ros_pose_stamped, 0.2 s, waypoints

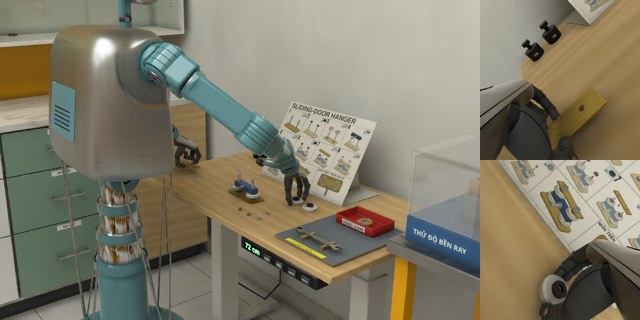R 516 -265 14, 0 0 -100, 97 26 0, 47, tips 16 21 124, 21 79 126, 4 87 125. L 406 231 18, 0 -1 -100, -100 1 0, 17, tips 17 -25 107, 17 -68 108, 6 -45 63. Base. Camera -743 -1645 749, 57 76 -31, 80 -60 0
right_pose: {position: {x: 0.5159, y: -0.2646, z: 0.0143}, orientation: {x: 0.608, y: 0.794, z: 0.001, w: 0.001}}
right_gripper: {position: 0.0467}
right_thumb: {thumb_x: 0.0160, thumb_y: 0.0212, thumb_z: 0.1237}
right_index: {index_x: 0.0209, index_y: 0.0792, index_z: 0.1257}
right_middle: {middle_x: 0.0040, middle_y: 0.0867, middle_z: 0.1250}
left_pose: {position: {x: 0.4063, y: 0.2309, z: 0.0175}, orientation: {x: 0.702, y: -0.712, z: 0.002, w: 0.003}}
left_gripper: {position: 0.0167}
left_thumb: {thumb_x: 0.0166, thumb_y: -0.0245, thumb_z: 0.1066}
left_index: {index_x: 0.0174, index_y: -0.0678, index_z: 0.1082}
left_middle: {middle_x: 0.0064, middle_y: -0.0448, middle_z: 0.0630}
base: {forward: 0.0000, left: 0.0000, turn_left: 0.000}

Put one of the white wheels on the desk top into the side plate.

right_pose: {position: {x: 0.5160, y: -0.2655, z: 0.0411}, orientation: {x: 0.609, y: 0.793, z: 0.001, w: 0.000}}
right_gripper: {position: 0.0262}
right_thumb: {thumb_x: 0.0160, thumb_y: 0.0328, thumb_z: 0.1215}
right_index: {index_x: 0.0210, index_y: 0.0687, index_z: 0.1237}
right_middle: {middle_x: 0.0039, middle_y: 0.0771, middle_z: 0.1240}
left_pose: {position: {x: 0.4062, y: 0.2306, z: 0.0184}, orientation: {x: 0.702, y: -0.712, z: 0.002, w: 0.003}}
left_gripper: {position: 0.0025}
left_thumb: {thumb_x: 0.0171, thumb_y: -0.0294, thumb_z: 0.1045}
left_index: {index_x: 0.0187, index_y: -0.0596, index_z: 0.1045}
left_middle: {middle_x: 0.0064, middle_y: -0.0443, middle_z: 0.0636}
base: {forward: 0.0000, left: -0.0007, turn_left: 0.000}
